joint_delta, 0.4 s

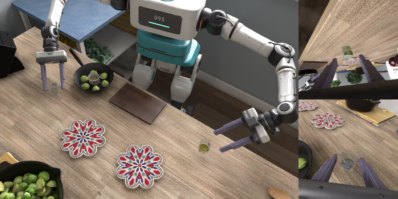R joints 112 93 -126 111 -75 25 -25, 520 -367 34, 71 41 -58, 50 -87 0, 66. L joints 59 79 -60 75 138 -69 103, 526 406 72, 41 -71 -57, 87 50 0, 66. Torso joints 196. Base. Camera 1140 329 978, -60 -22 -77, -37 93 3

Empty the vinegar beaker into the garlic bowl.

R495488496494503489500496
